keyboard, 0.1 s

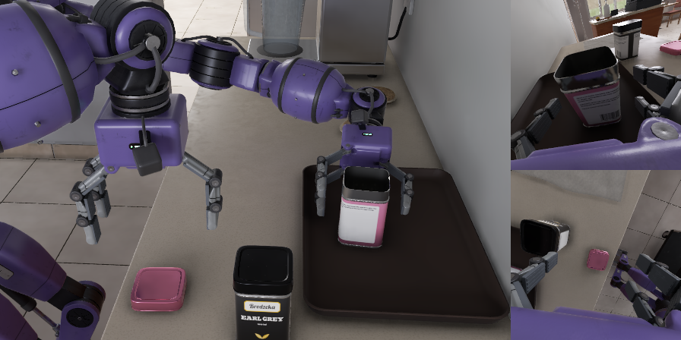R -126 415 546, 0 100 0, -100 0 0, 128. L 180 539 758, -16 31 -94, -99 0 17, 128. Camera 594, 0 52 85, 100 0 0

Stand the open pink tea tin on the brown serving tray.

L> r1 w2
